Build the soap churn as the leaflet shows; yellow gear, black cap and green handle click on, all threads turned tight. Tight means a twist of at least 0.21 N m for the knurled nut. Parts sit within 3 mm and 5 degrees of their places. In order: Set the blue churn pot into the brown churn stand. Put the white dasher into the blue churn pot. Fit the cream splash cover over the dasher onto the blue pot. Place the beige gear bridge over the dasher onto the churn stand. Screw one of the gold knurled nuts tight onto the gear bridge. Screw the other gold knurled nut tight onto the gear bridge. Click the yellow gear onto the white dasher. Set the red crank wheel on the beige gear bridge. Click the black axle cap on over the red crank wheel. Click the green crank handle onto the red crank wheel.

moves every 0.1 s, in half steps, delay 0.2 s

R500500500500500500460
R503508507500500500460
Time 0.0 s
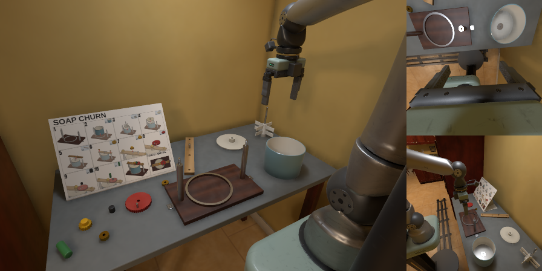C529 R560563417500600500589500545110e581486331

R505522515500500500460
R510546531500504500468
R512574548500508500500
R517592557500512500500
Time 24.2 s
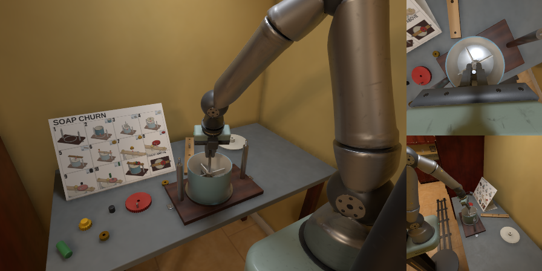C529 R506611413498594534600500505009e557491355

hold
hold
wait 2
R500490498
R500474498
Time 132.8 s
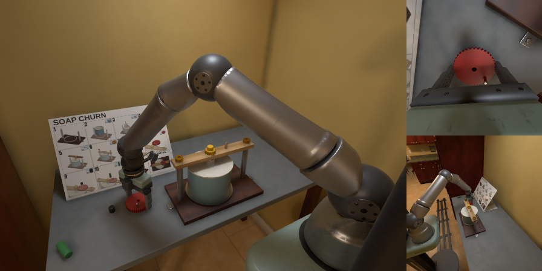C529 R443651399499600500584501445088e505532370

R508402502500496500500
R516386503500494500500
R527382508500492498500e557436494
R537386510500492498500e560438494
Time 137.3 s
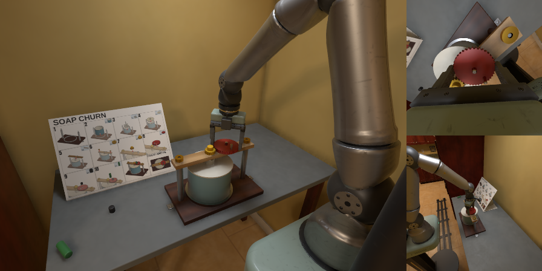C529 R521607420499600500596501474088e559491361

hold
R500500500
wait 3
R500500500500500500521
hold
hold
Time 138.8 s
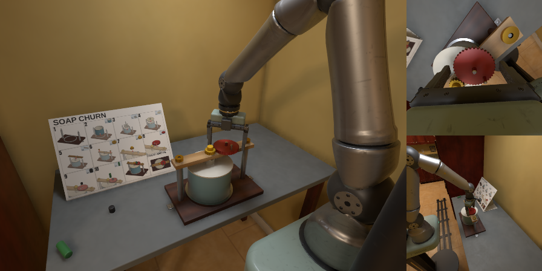C529 R521605420499600500596501474109e560490359

R464436488
R427446476500496500460
R402466471500492500460
R387486466500490500460
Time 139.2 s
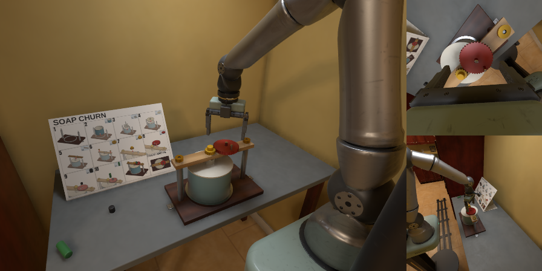C529 R515592418499600500597501474109e562489354

R381502465500488500500
R381512465500486500500
R383520465500484502500
R385526465500484502460
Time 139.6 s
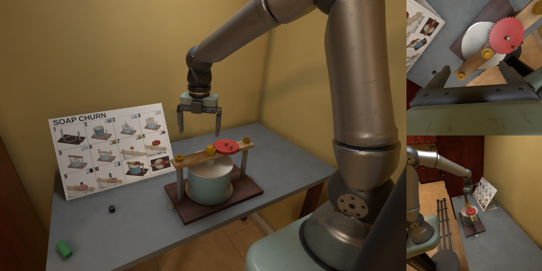C529 R490590410500600500598500482109e551492358

R387532466500484500470
R389540466500484500500
R391548467500484502500
R392554467502482502500
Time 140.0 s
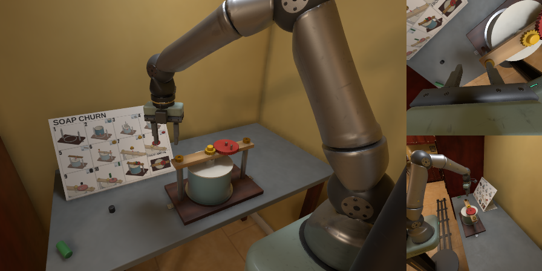C529 R464596403500600500600500495046e534501363

R398564470502482500500
R404572472500484500500
R414582474500486502500
R423592478502486502500
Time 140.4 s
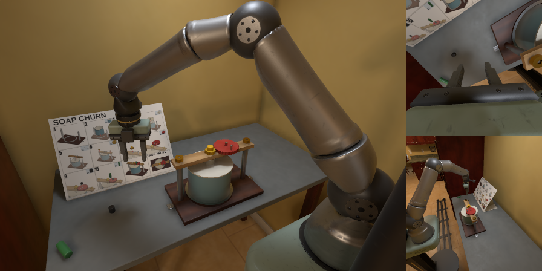C529 R441609395501600500600499508046e516516366

R438598483502488502500
R455598489500490502500
R473588494500492500500
R486572499
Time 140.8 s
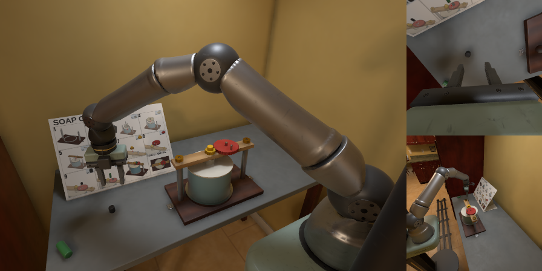C529 R424633390500600500598500519046e502534367

R494550501
R498530500
R500514500
hold
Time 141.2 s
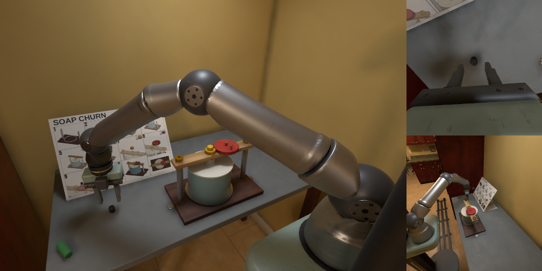C529 R422645390500600500598500520046e498542368

hold
hold
R500512498500498502500
R500524498
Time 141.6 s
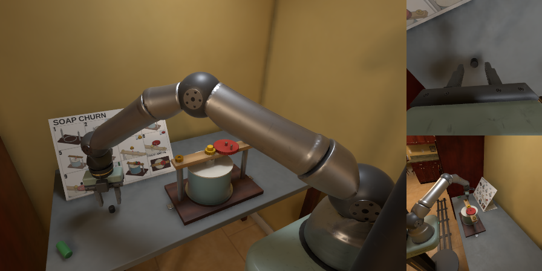C529 R422645390500600500598500520046e498542368

R502530500
R500528500
R500520500
R500510500
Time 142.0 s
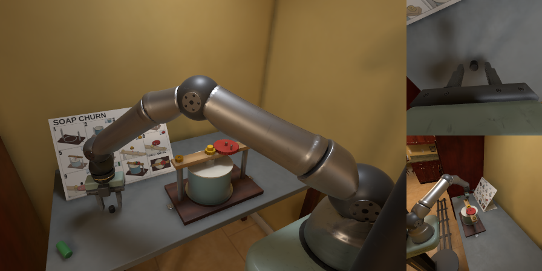C529 R422651390499600500598501521046e497545368

hold
hold
R500500500500500500460
R500500500500500500460
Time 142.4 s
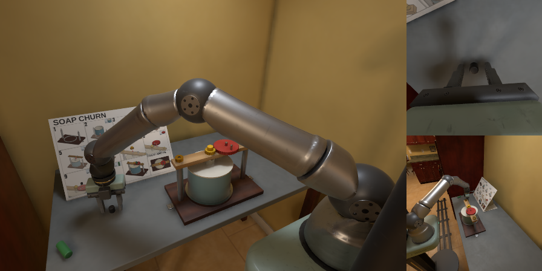C529 R422652390499600500598501521046e496546368

R500500500500500500468
hold
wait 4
R500490500
R500474500
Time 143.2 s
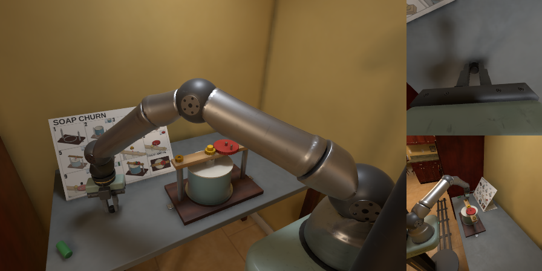C529 R422652390499600500598501521019e496546368

R502448500
R508424502
R527404508500498500500
R550396517500494498500
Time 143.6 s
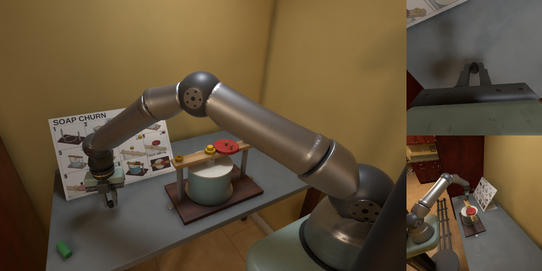C529 R423641390499600500598501521019e499538368

R569398523498494498500
R581408525498494498500
R592418530500492500500e582420509
R598426531498490500500
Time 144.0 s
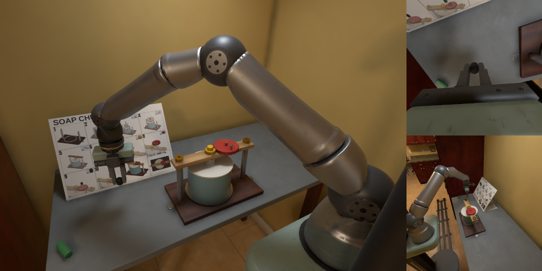C529 R439617395499600500597501526019e513519368

R603434534498490498500
R605440534500490498500
R609444535500490500500
R611450536498492500500
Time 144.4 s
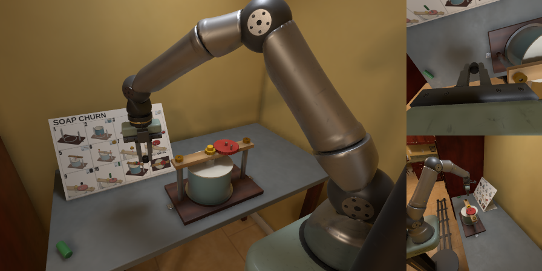C529 R459604401499600500594501533019e533504367

R613456536498492498500
R613460538498490498500
R615466538498490498500
R617472537500492498500
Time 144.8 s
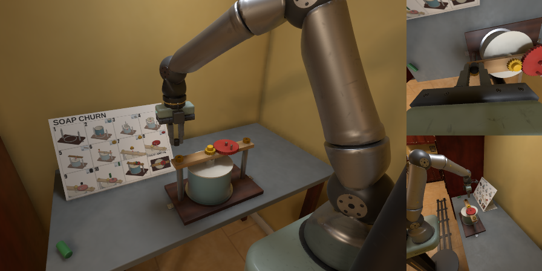C529 R484593409499600499592501539019e551494363

R613480536500494500500
R607490535500494500500
R590506529
R567518520500498498500
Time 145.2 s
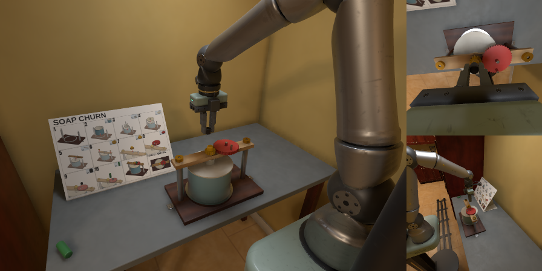C529 R510589418499600499590501544019e563489357

R538522512
R517522506
hold
R500504500
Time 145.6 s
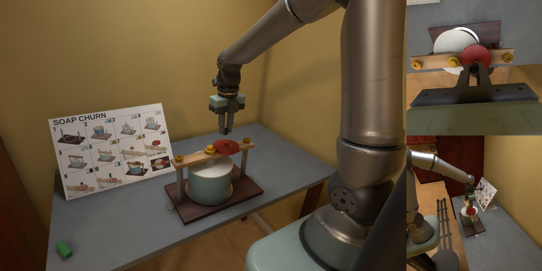C529 R520593421500600499589500545019e565489357

R500500500
hold
R500500500
R500504498
R501508496
R503510496
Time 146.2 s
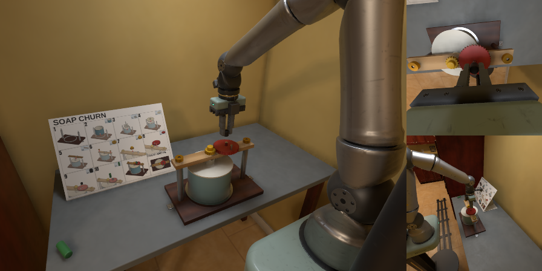C529 R520594421500600499589500545019e565489357

R503510496
R502510498498500502500
R503510496
R502512498
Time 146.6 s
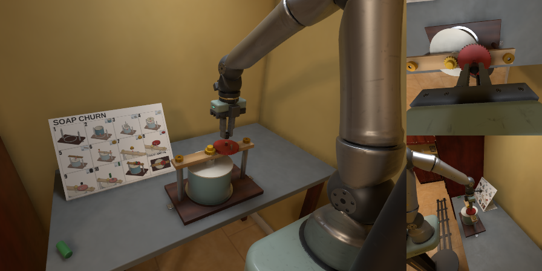C529 R521596420500600499589501545019e565489358

R500512498
R500512500
R500510500
R500510500
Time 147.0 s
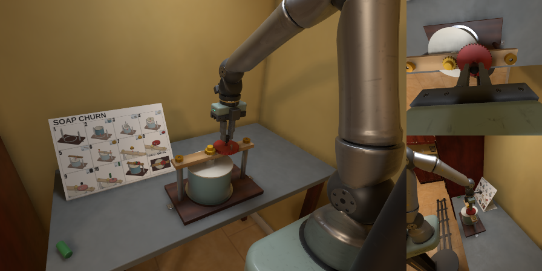C529 R521599419500600498589501545019e564490359

R500510500
R500510500
R500510500
R500510500
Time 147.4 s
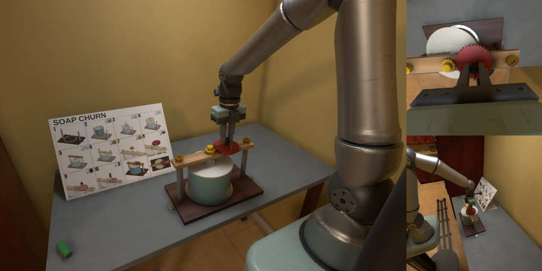C529 R521601419500600498589501545019e563490360

R500512500
R500512500
R500514498
R500518498
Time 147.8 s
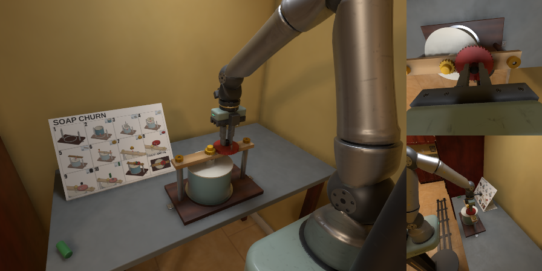C529 R521603420499600498589501545019e563490361

R500522500
R500526500
R500502502500500500500
hold
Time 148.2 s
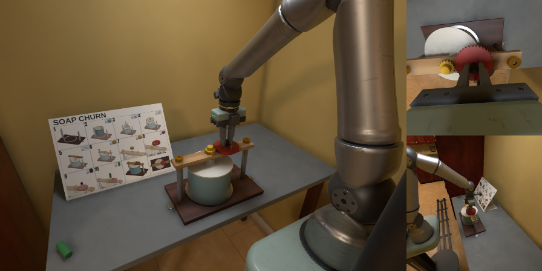C529 R521603419499600499589501545019e563490361

R500500500
hold
hold
hold
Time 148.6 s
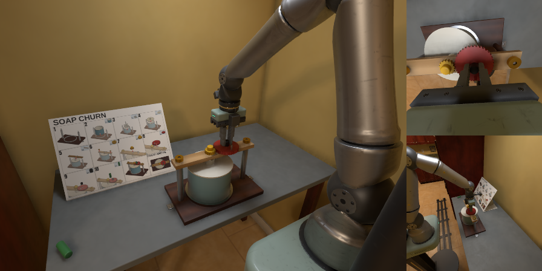C529 R521603419499600499589501545019e563490361

R500498500498500500500
R500494500
hold
hold
R500500500
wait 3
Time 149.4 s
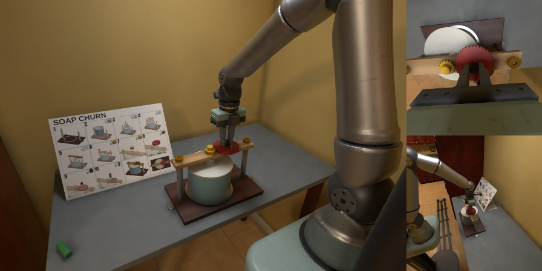C529 R521603419500600499589501545019e563490361

R500500500500500500521
hold
hold
hold
hold
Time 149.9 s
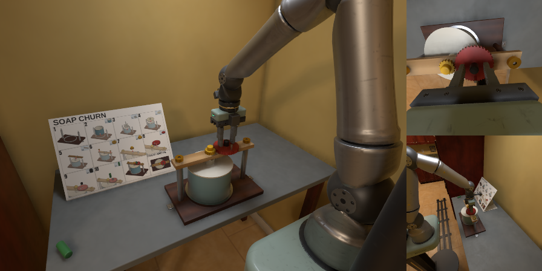C529 R521603419500600499589501545040e563490361

hold
R500486500
R498470498
R491450494
R476440487
R442454465504498501500
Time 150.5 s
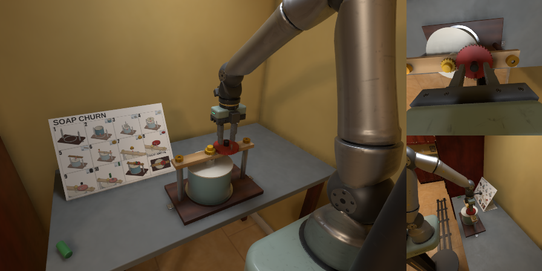C529 R520599419500600499589501545040e564489358

R407476446507494504508
R391494436511492506500
R391504436513492507500
R391512436514490509500
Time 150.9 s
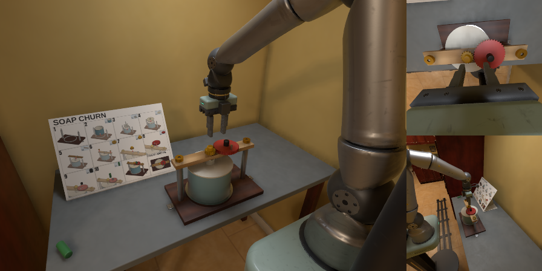C529 R505590410498600503588501548048e563488352

R390518438514490509500
R390522438516488512500
R390526440518488512500
R392528438518488514500
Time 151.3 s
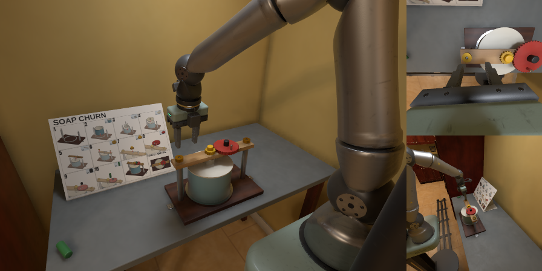C529 R481593396491599513584500554048e554490352

R392530438518486514500
R394532441518486514500
R394538441518488514500
R394542441515488515500
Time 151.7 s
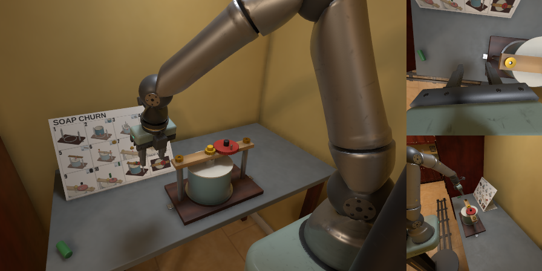C529 R456600382480595525578500563048e540495351

R396544441515488515500
R399548444515488515500
R401554444515488515500
R403562447514488513500
